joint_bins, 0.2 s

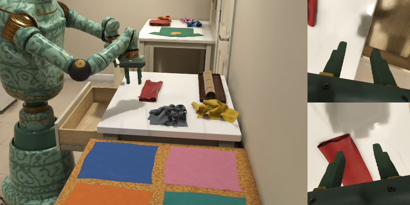R joints 69 17 -53 89 109 -143 30, 539 -100 923, 8 -1 -100, -98 17 -8, 46. L joints 65 34 -60 125 114 -143 41, 431 135 934, 22 1 -98, -98 0 -22, 40. Torso joints 295. Base. Camera 764 -1635 1461, -8 92 -38, 100 9 2

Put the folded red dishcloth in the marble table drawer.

128 127 128 127 127 128 127 107 129 126 128 123 126 130 123 92 128 128 128 128
